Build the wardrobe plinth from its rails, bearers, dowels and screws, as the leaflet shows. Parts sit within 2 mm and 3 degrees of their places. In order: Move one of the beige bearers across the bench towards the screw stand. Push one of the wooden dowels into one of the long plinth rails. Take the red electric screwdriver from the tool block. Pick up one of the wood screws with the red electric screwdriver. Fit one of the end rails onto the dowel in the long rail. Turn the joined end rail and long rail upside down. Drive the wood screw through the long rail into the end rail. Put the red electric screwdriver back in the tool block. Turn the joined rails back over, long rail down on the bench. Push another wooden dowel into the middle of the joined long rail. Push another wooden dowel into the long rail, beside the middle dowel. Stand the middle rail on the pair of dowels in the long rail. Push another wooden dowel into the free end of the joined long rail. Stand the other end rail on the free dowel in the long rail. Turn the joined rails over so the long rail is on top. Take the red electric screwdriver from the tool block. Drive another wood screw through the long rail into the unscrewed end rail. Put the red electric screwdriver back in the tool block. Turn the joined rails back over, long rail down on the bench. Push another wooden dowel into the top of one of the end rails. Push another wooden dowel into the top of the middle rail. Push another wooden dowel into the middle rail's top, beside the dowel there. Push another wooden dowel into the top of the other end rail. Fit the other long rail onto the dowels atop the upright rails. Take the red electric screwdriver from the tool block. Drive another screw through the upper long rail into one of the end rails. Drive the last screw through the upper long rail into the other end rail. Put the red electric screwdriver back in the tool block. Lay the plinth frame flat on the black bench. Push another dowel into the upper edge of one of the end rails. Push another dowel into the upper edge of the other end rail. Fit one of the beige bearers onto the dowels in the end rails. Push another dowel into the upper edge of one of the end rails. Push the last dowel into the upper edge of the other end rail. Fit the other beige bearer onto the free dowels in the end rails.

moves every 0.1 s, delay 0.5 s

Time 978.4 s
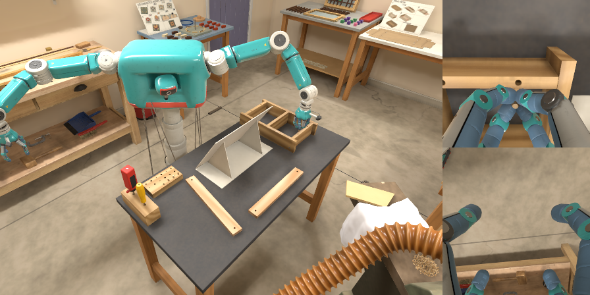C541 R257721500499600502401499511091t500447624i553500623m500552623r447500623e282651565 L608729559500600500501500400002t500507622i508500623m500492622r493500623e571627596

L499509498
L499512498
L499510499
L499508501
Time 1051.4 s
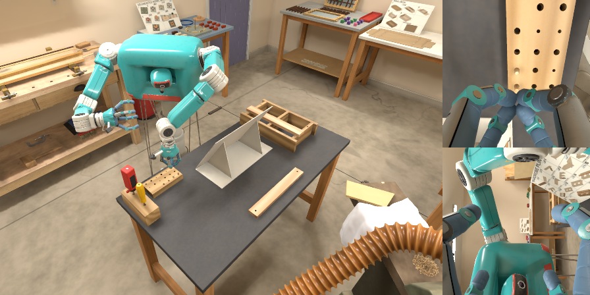C541 R402673508596500529480571568092t500447623i553500623m500553623r447500623e326693557 L441731487500600500400500499002t500508619i508500618m500492618r493500618e491637519

L500531502
L500526501
L499516500
L500506501
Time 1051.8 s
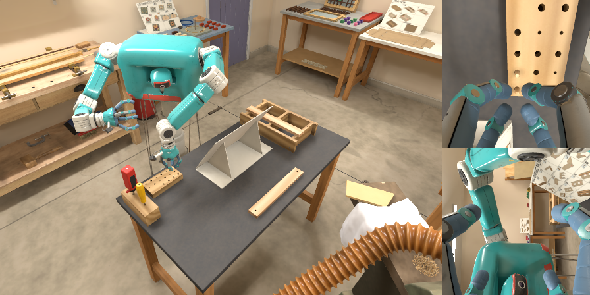C541 R402673508596500529480571568092t500447623i553500623m500553623r447500623e326693557 L441736487500600500400500499019t500517623i516500623m500484623r484500623e490641519

L500500501
hold
hold
L500499501t500496500i495500500m500505500r505500500
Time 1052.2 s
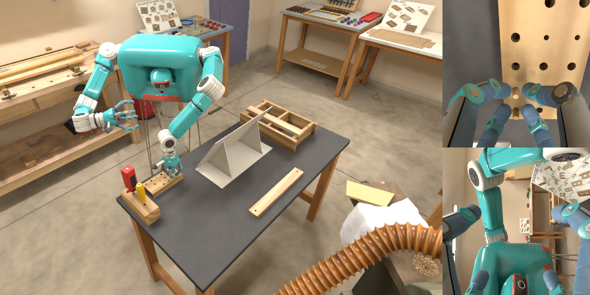C541 R402673508596500529480571568092t500447623i553500623m500553623r447500623e326693557 L441747487500600500400500499020t500517623i516500623m500484623r483500623e488649519

hold
L501500501t500496500i495500500m500505500r505500500
Lt500496500i495500500m500505500r505500500
L500500501t500496500i495500500m500505500r505500500
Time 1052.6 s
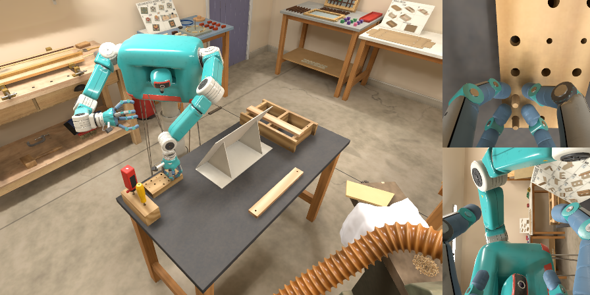C541 R402673508596500529480571568092t500447623i553500623m500553623r447500623e326693557 L441749487500600500400500499020t500517623i517500623m500484623r483500623e487650519

L500498501t500496500i495500500m500505500r505500500
L500487501t500496501i494500500m500501500r502500500
L501475501t500498499i495500497m500505497r505500497
L507465505t500493495i488500492m500513492r513500492
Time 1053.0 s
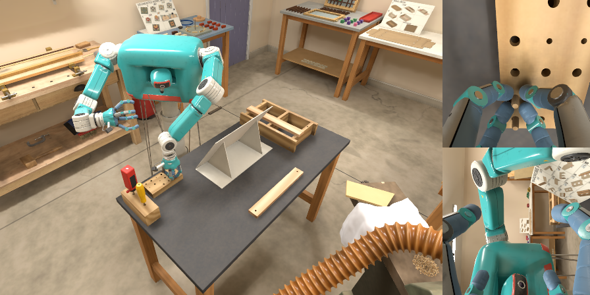C541 R402673508596500529480571568092t500447623i553500623m500553623r447500623e326693557 L441750487500600500400500499011t500513623i512500623m500488623r488500623e487651519

L515461511t500489492i482500487m500520487r520500487e520464503
L528466519t500488492i480500487m500520487r520500487e528463506
L538473526i481500488m500519488
L541479528
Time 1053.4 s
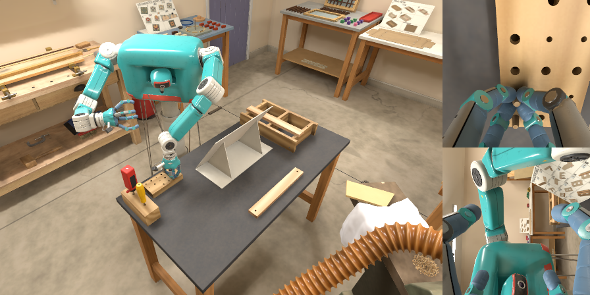C541 R402673508596500529480571568092t500447623i553500623m500553623r447500623e326693557 L441746487500600500400500499005t500509624i509500625m500490624r490500624e489647519

L537480525i482500488
L529485520500501499500
L520489514
L510494507
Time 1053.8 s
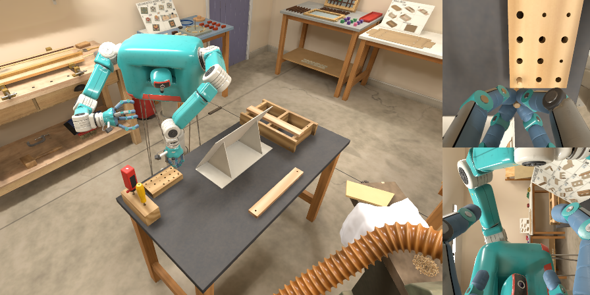C541 R402673508596500529480571568092t500447623i553500623m500553623r447500623e326694557 L450732493500600500400500499002t500508622i507500623m500493623r492500623e501631521

hold
hold
L500498501
B499500500
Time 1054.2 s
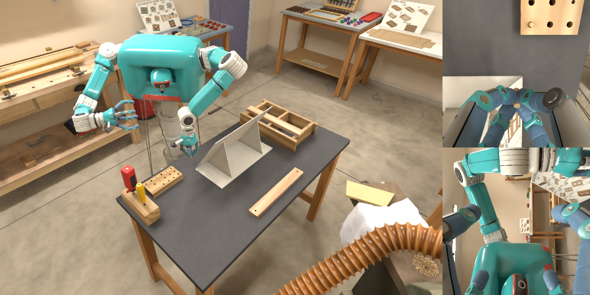C541 R402673508596500529480571568092t500447623i553500623m500553623r447500623e326693557 L464725503500600500400500500002t500508622i507500623m500493623r492500623e514623527

B490500500
B476500500
B464500498
B459501496
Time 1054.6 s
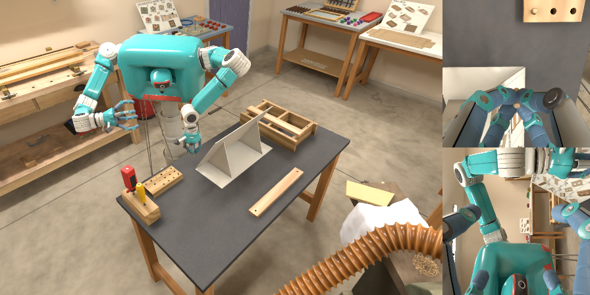C541 R402673508596500529480571568092t500447623i553500623m500553623r447500623e326693557 L466724504500600500400500500002t500508622i507500623m500493623r492500623e515623527

B464501496
B477501497
hold
hold
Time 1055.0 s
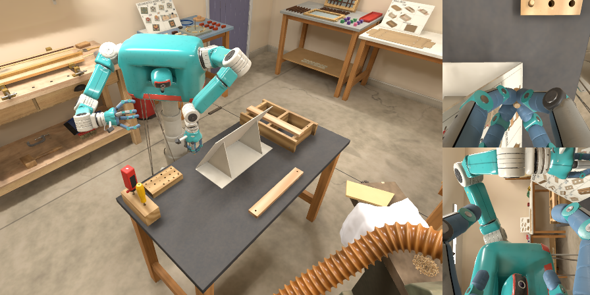C541 R404673514596500529479571568092t500447623i553500623m500553623r447500623e327694566 L467724511500600500400500499002t500508622i507500623m500493623r492500623e516623537

hold
hold
hold
hold
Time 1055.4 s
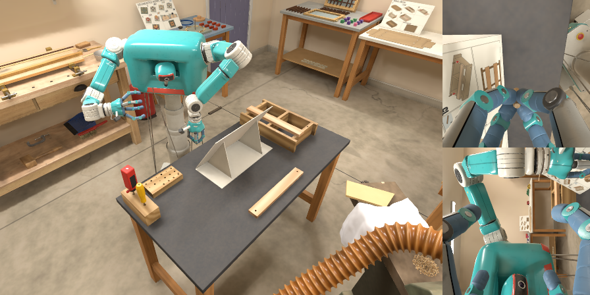C541 R405673528596500529480571567092t500447623i553500623m500553623r447500623e329693576 L469724524500600500400500500002t500508622i507500623m500493623r492500623e517623547

hold
L500499501
hold
hold
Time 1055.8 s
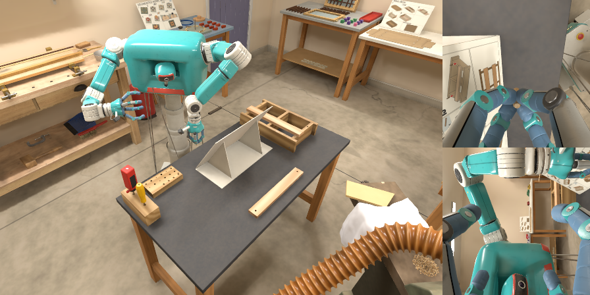C541 R405673528596500529480571567092t500447623i553500623m500553623r447500623e328693577 L468724524500600500400500500002t500508622i507500623m500493623r492500623e517623547

L495487495499503502500 B500500500
L490473488497507505500
L484459482496511507500m499518488
L482450478495514509500
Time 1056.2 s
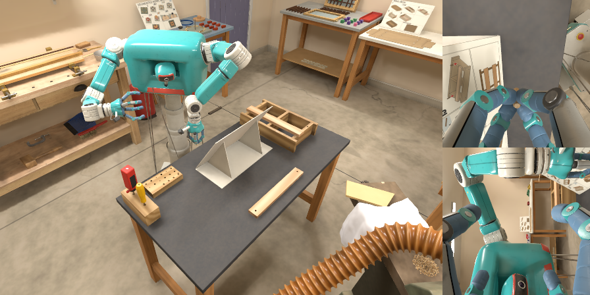C541 R405673528596500528480571568092t500447623i553500623m500553623r447500623e328693577 L468724523500600500400500500002t500508622i507500623m500493623r492500623e517623547

L486445471494514510500m499518488r520500486
L496446466493513509500m499518488
L512452462491510508500m499518489r520500487
L528460460490508507500m499518489e520498512
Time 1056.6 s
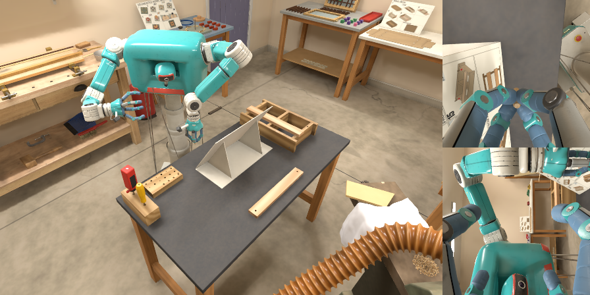C541 R405673528596500529480571568092t500447623i553500623m500553623r447500623e328693577 L465717520495600497400495507002t500508622i507500623m500493623r492500623e519620549

L543471465492504504500m499518489
L554480471493501502500m499518488
L561489479495499500500m499518488
L565495486496498499500m499518488
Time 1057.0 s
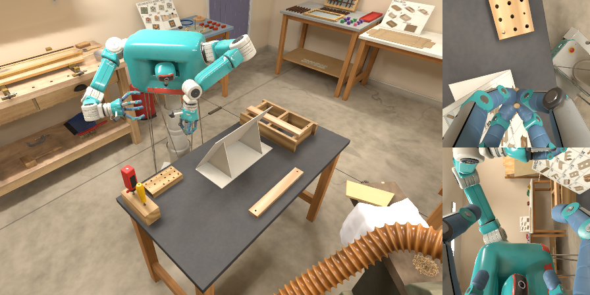C541 R405673528596500529480571568092t500447623i553500623m500553623r447500623e328693577 L460697508482598491405485526002t500508622i507500623m500493623r492500623e523617552

L566499493497497498500m499518488e524506519
L566502498498496497500m499518489e522504520
L565505505499496497500m499518489e521505520
L565508511500496497500m499518489e521506522
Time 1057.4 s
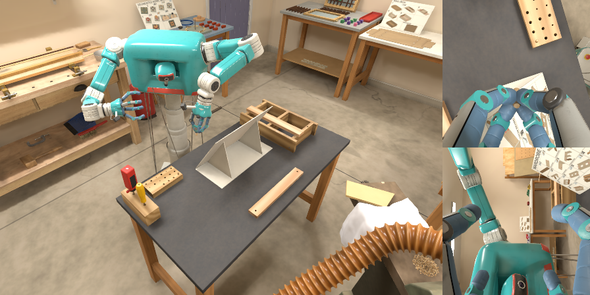C541 R405673528596500528480571568092t500447623i553500623m500553623r447500623e328693577 L477684492474595480408482535002t500508622i507500623m500492623r492500623e534617558

L565510515501495497500m498518488
L563511517502495496500m498518488
L562511521502496496500m498518488
L560511524502496497500m498518489
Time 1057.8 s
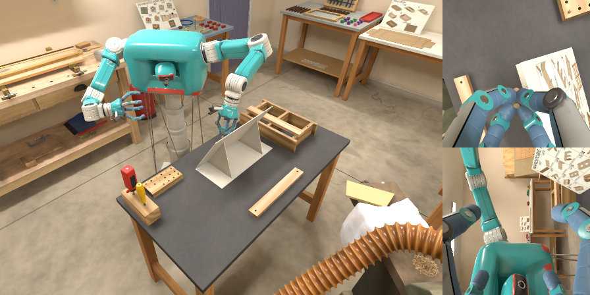C541 R405673528596500529480571568092t500447623i553500623m500553623r447500623e328693577 L509684487478594475406487531002t500508622i507500623m500493623r492500623e547621568

L559512528503496497500m498518489
L557512532504496497500m498518489
L555512536504496497500m498518488
L553513538504496497500m498518488
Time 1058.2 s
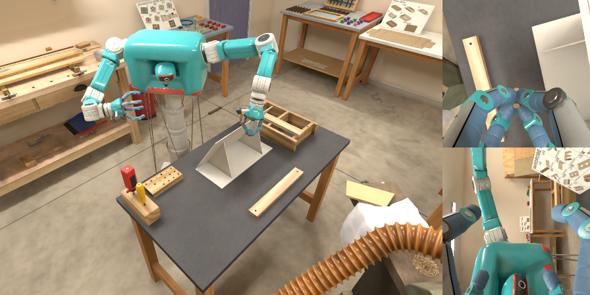C541 R405673528596500529480571568092t500447623i553500623m500553623r447500623e328694577 L537689493485596475403491524002t500508622i507500623m500493623r492500623e555624578

L552513540504496497500m498518488
L550514542504496497500m498518489
L548514544504496498500m498518489
L546515545504496498500m498518489
